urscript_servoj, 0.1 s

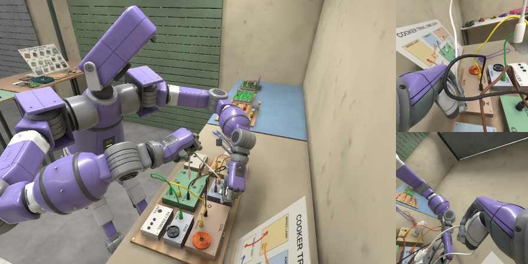R joints 107 40 -68 105 124 -34 -38, 490 68 315, 9 66 -74, 8 74 67, 0, tips 18 38 107, 19 51 108, 6 44 64, -10 42 57. L joints 101 57 -82 93 106 -50 -9, 533 167 86, -22 -26 -94, -76 65 0, 0, tips 17 -36 107, 19 -53 109, 6 -45 63, -10 -43 56. Torso joints 400. Base. Camera 868 -306 694, -60 62 -50, 71 70 1
servoj([1.8738, 0.6962, -1.1867, 1.8267, 2.1575, -0.5965, -0.6671]) # right
rq_move(255) # right
set_thumb([0.018, 0.038, 0.107]) # right
set_index([0.019, 0.051, 0.108]) # right
set_middle([0.006, 0.044, 0.064]) # right
set_ring([-0.010, 0.042, 0.057]) # right
servoj([1.7710, 1.0011, -1.4249, 1.6257, 1.8457, -0.8695, -0.1555]) # left
rq_move(255) # left
set_thumb([0.017, -0.036, 0.107]) # left
set_index([0.019, -0.053, 0.109]) # left
set_middle([0.006, -0.045, 0.063]) # left
set_ring([-0.010, -0.043, 0.056]) # left
set_torso([0.400])
set_base([0.000, 0.000, 0.0000])

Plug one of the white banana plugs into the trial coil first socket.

servoj([1.8598, 0.7099, -1.1983, 1.8275, 2.1976, -0.5810, -0.7193]) # right
set_thumb([0.018, 0.044, 0.104]) # right
set_index([0.020, 0.046, 0.105]) # right
set_middle([0.006, 0.045, 0.063]) # right
servoj([1.7862, 1.0319, -1.4795, 1.7322, 1.7965, -0.8093, -0.0688]) # left
set_thumb([0.018, -0.042, 0.104]) # left
set_index([0.020, -0.047, 0.105]) # left
set_middle([0.006, -0.045, 0.062]) # left
set_ring([-0.010, -0.042, 0.057]) # left
set_base([0.000, 0.000, 0.0002])
